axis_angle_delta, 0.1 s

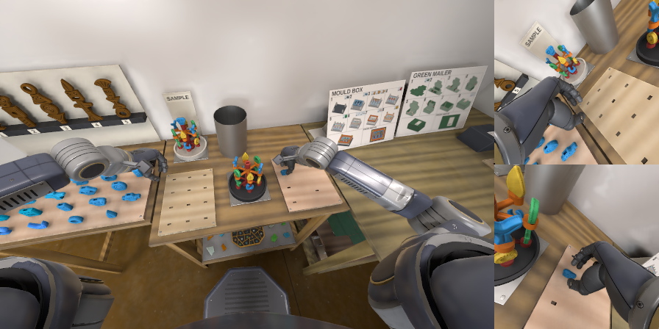R 501 -182 64, 0 0 -100, 99 13 0, 28, tips 15 25 125, 23 68 125, 6 68 125, -10 40 66, -21 39 60. L 447 278 133, 0 0 -100, -98 22 0, 20, tips 15 -29 124, 24 -64 125, 6 -65 125, -10 -40 66, -22 -39 60. Base. Head -3 52. Camera 108 -4 594, 62 -3 -79, -5 -100 0

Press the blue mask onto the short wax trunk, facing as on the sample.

right position: -0.1 0.0 -2.1; rotation: -0.61 -0.58 -0.54 0.2; gripper: 2.8; thumb: 0.0 0.0 0.0; index: 0.0 0.0 0.0; middle: -0.1 0.0 0.0; little: 0.0 0.0 0.0
left position: 0.0 0.0 0.0; gripper: 2.0; thumb: 0.0 0.0 0.0; index: 0.0 0.0 0.0; middle: 0.0 0.0 0.0; ring: 0.0 0.0 0.0; little: 0.0 0.0 0.0
base: 0.0 0.0 0.0
